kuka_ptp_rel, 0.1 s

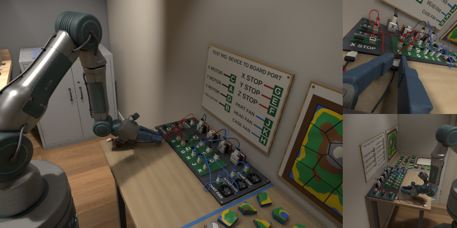R joints -56 45 133 -128 68 -9, 467 324 34, 93 8 -35, 13 -98 13, 15. Torso joints 159. Base. Camera 431 -500 628, 9 87 -49, 100 -8 5

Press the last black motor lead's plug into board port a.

PTP_REL {A1 -0.55, A2 0.14, A3 -1.06, A4 5.93, A5 -0.11, A6 -1.02}
GRIP(0.4)
